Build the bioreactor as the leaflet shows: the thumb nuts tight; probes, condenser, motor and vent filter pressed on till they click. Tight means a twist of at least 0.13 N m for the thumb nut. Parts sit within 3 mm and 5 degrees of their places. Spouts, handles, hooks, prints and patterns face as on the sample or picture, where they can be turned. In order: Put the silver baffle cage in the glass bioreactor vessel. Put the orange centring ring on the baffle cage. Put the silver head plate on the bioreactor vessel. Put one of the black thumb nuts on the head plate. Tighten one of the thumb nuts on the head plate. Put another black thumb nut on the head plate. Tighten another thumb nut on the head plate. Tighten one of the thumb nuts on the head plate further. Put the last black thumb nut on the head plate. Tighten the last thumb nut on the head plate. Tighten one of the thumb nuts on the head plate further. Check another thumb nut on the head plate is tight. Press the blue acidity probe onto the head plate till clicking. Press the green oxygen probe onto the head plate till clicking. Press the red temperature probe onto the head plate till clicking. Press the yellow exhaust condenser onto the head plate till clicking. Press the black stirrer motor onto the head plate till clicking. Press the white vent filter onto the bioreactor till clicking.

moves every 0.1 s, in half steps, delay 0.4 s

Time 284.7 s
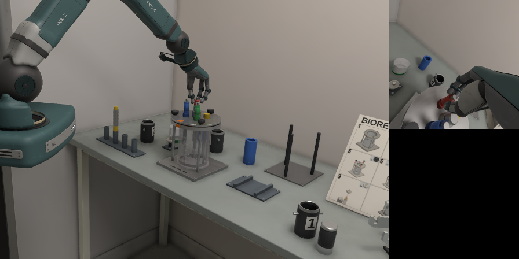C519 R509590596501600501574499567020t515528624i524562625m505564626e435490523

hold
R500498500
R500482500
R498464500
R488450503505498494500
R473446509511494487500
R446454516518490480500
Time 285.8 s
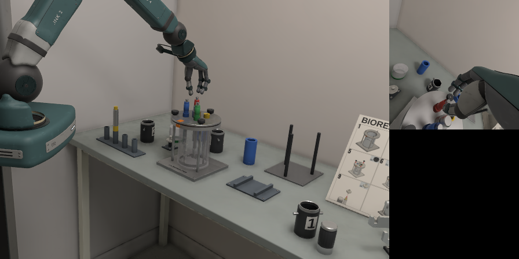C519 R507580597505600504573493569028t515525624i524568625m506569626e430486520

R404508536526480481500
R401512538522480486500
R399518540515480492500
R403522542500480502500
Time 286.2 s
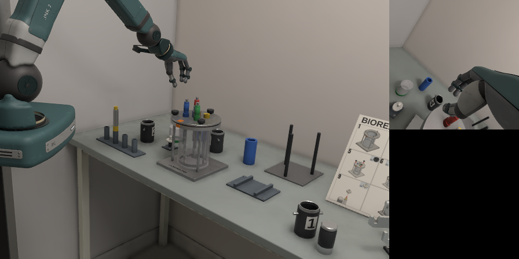C519 R492576602518596520564473572028t515525624i524568625m506569626e419480515

R407524544483480510500
R411526543472480515500
R411528541470480515500
R413534541470482515500
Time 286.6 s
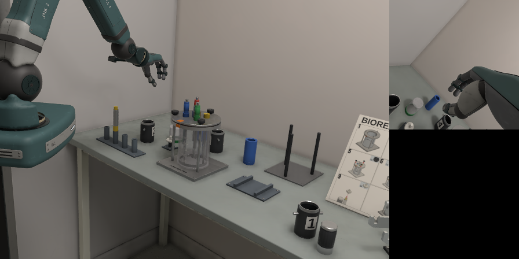C519 R470578611526588540547453575028t515525624i524568625m506569626e415480516

R417542539468482515500
R430548535471484511500
R441552530473488509500
R460546520479492508500
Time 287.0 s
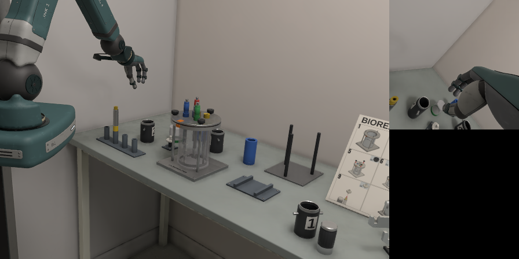C519 R451584619513595528538469587028t515525624i524568625m506569626e412480520

R479536510485496504500
R494520503
hold
R498498500
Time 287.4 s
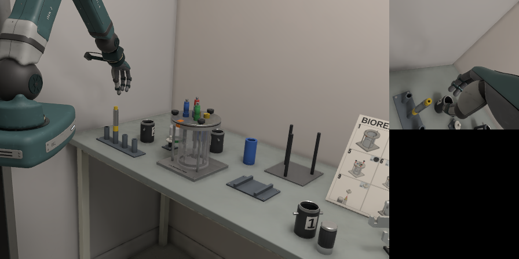C519 R438592624504599509530490595028t515525624i524568625m506569626e410485530

hold
hold
hold
R498518502500500500500
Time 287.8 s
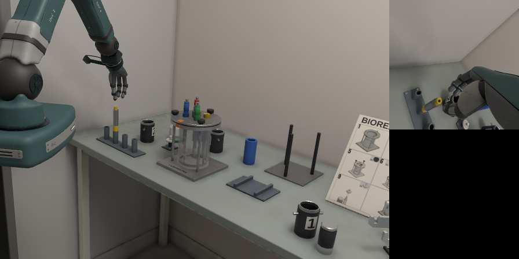C519 R434599626500600500528499596028t515525624i524568625m506569626e411487534

R494538501
R494552501
R494556501500498500500
R494550501
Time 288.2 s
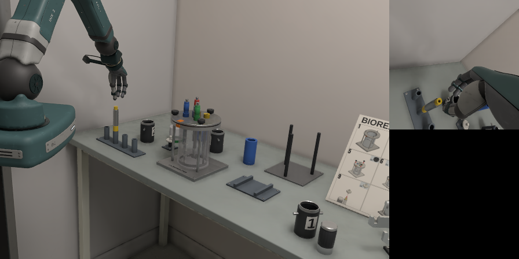C519 R434599626500600501528499596028t515525624i524568625m506569626e411487534

R494538501
R496520500
R498508500
R500500500
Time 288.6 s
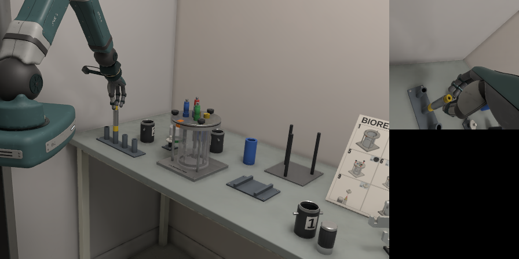C519 R432610626500600500527499596028t515525624i524568625m506569626e412491540

hold
Rt500505500i500495500m500494500
hold
Rt500505500i500495500m500494500
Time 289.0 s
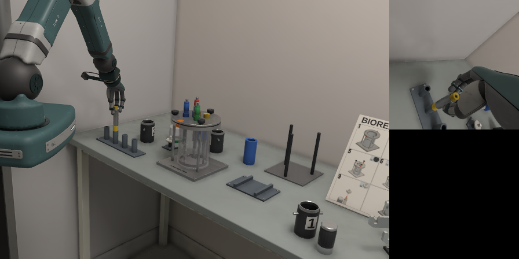C519 R432614627500600501527499596028t515525624i524568625m506569626e412494543

Rt500504500i500495500m500494500
Rt500504500i500495500m500494500
Rt500499500i500495500m500499499
Ri500495500
Rt500507498i499498499m500496498
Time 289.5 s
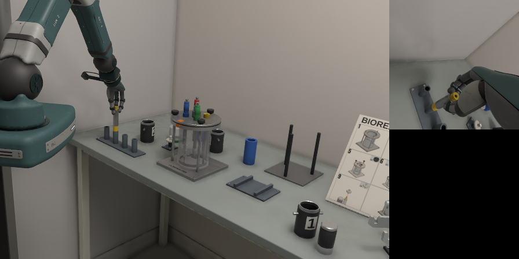C519 R432614627500600501527499596018t515530624i524563625m506562626e412494543

Rt501515496i498496498m500492498
Ri499497498m500493498
Rt502515496i499495498m500493497
Rt502515496i499494498m500492497
